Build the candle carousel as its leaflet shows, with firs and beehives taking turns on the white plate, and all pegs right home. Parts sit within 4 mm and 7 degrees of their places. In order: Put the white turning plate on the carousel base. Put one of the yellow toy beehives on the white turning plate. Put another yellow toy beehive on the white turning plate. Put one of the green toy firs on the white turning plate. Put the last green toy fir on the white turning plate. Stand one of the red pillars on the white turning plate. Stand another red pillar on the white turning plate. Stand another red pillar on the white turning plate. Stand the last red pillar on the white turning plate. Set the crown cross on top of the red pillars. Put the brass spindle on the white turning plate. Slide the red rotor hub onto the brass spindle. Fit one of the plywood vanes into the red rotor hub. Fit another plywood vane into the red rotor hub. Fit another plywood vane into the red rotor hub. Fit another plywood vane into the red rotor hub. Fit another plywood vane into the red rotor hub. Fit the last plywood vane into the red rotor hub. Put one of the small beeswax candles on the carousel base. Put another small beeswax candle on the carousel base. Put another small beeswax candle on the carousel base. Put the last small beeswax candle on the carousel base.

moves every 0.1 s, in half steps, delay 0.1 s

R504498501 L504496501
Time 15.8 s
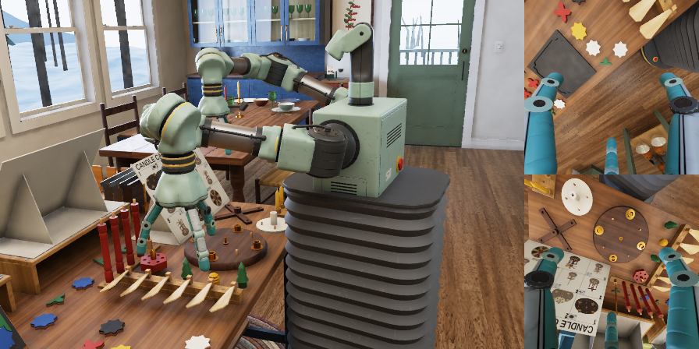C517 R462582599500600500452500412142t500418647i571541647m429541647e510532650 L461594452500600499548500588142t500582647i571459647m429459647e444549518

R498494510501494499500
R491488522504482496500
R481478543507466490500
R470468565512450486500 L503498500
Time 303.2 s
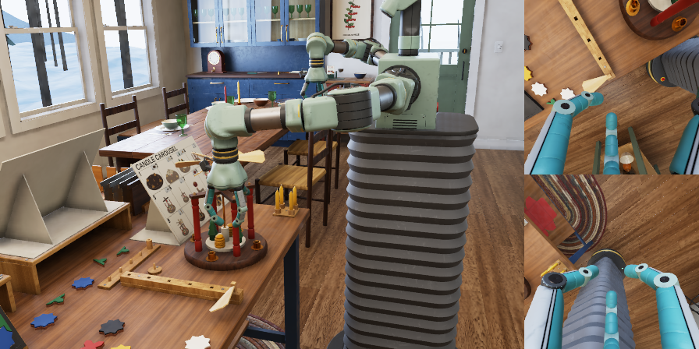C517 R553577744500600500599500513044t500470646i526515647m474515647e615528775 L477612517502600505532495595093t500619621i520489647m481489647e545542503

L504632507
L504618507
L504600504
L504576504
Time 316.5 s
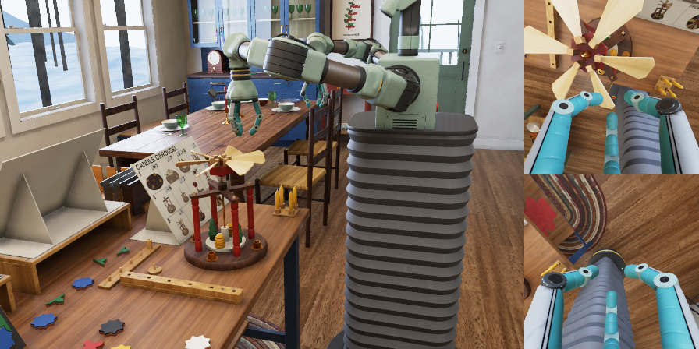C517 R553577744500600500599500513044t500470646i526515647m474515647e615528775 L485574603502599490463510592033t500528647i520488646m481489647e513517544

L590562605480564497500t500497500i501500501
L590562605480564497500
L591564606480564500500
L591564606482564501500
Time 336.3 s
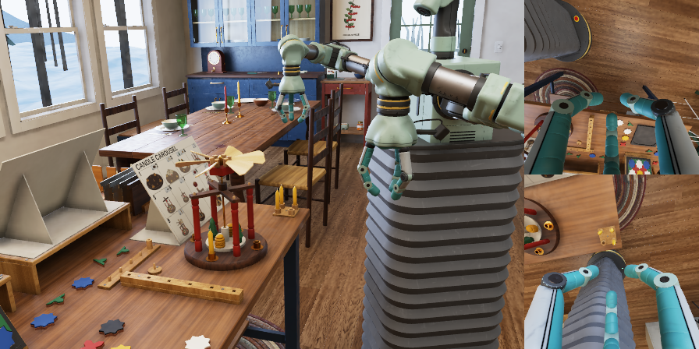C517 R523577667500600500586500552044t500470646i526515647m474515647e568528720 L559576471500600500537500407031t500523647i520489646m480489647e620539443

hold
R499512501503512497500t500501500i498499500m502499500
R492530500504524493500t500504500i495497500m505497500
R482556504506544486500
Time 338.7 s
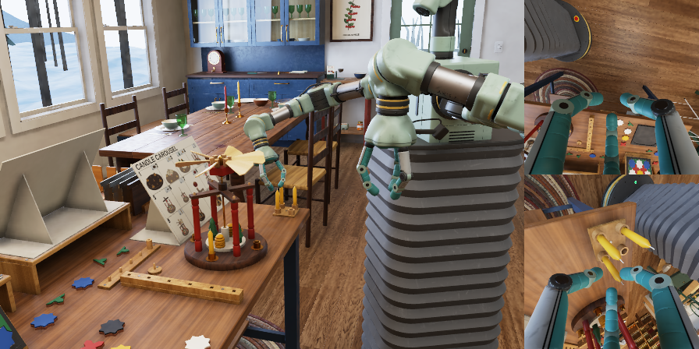C517 R506639668527586456544448427029t500477647i519511646m481511646e555565709 L559576471500600500537500407031t500523647i520489646m480489647e620539443

hold
hold
R503494500
R503492497
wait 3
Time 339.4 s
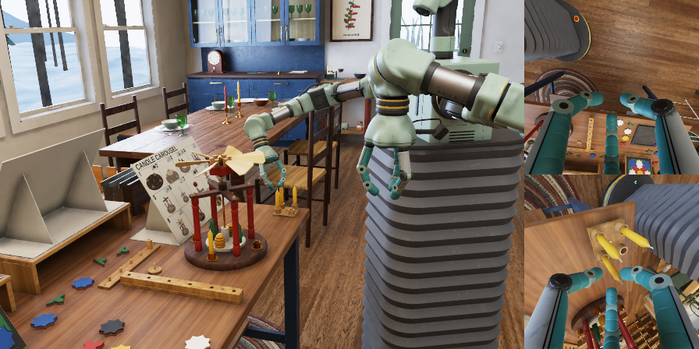C517 R506639667527586456544448427029t500477647i519511646m481511646e555565710 L559576471500600500537500407031t500523647i520489646m480489647e620539443

R503498500
R503506494
R505516485
R507528479
R509534478
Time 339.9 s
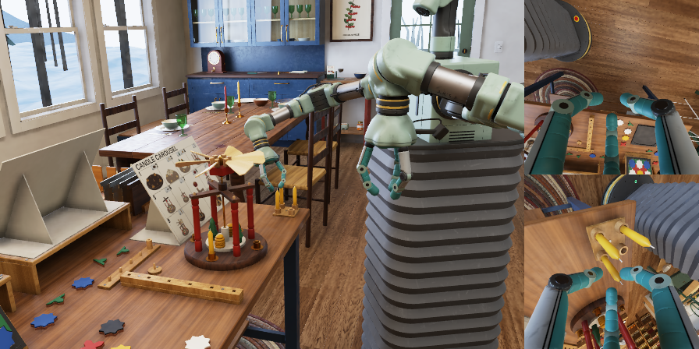C517 R506640666527586456544448427029t500477647i519511646m481511646e555565709 L559576471500600500537500407031t500523647i520489646m480489647e620539443

R510532482
R510526485
R507514490
hold
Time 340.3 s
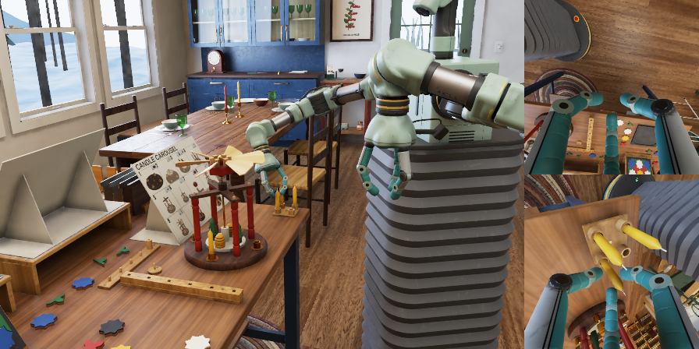C517 R507646663527586456544448427029t500477647i519511646m481511646e554568708 L559576471500600500536500407031t500523647i520489646m480489647e620539443

hold
hold
R503498500i496498501m504498501
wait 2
Ri496498501m504498501
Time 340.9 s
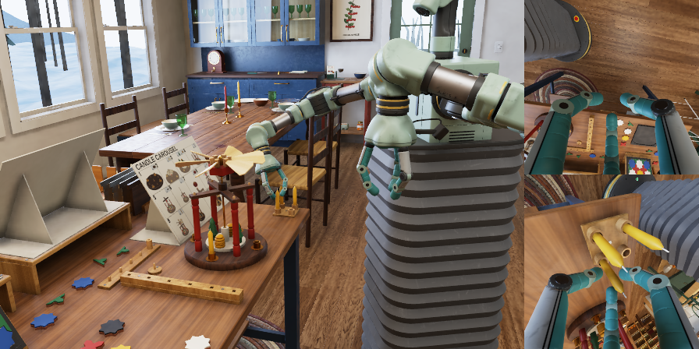C517 R507646662527586456544448427026t500477647i517510647m483510647e554569708 L559576471500600500537500407031t500523647i520489646m480489647e620539443

Ri496498500m504498500
Ri496497500m504497500
Ri496497499m504497499
Ri495497499m505497499
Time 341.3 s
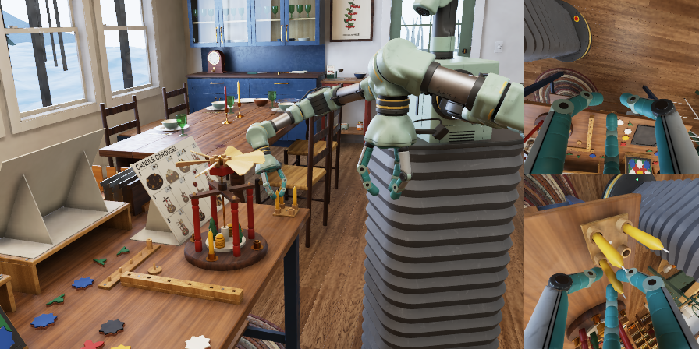C517 R507646662527586456544448427021t500477647i514508648m486508648e554569708 L559576471500600500537500407031t500523647i520489646m480489647e620539443

Ri494497498m506497498
Ri492498497m507497497
Ri491498496m509497496
Ri490499496m510498496
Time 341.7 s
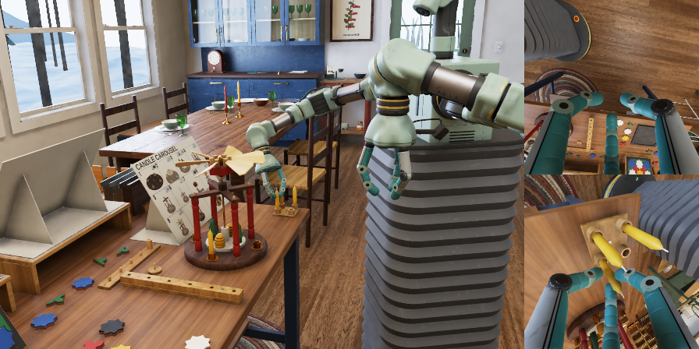C517 R507646662527586456544448427019t500477647i513506648m487506648e554569708 L559576471500600500537500407031t500523647i520489646m480489647e620539443

Ri490500496m510500496
hold
R503494500
R503484500
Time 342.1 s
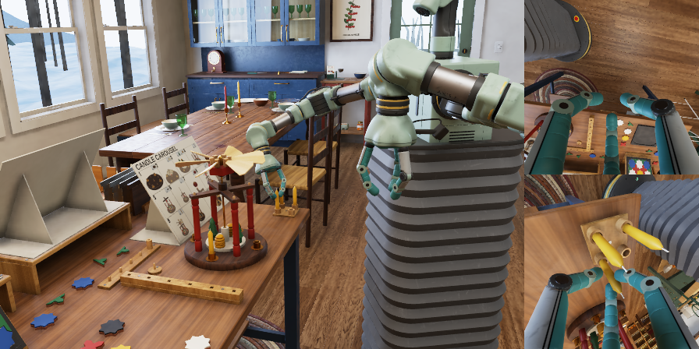C517 R507646662527586456544448427018t500477647i512507648m487506648e554569708 L559576471500600500537500407031t500523647i520489646m480489647e620539443

R503470500
R501456501
R495450491500506500500
R482452473500514500500
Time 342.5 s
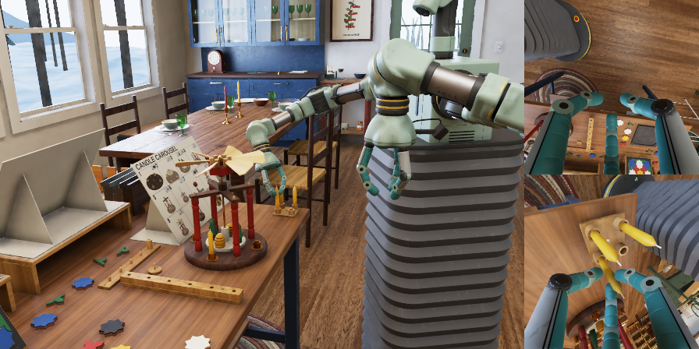C517 R507643662527586456544448427018t500477647i512507648m487507648e555567709 L559576471500600500536500407031t500523647i520489646m480489647e620539443

R466462444500526500500
R448472417501538501500
R434478397501546501500
R427480387501552501500
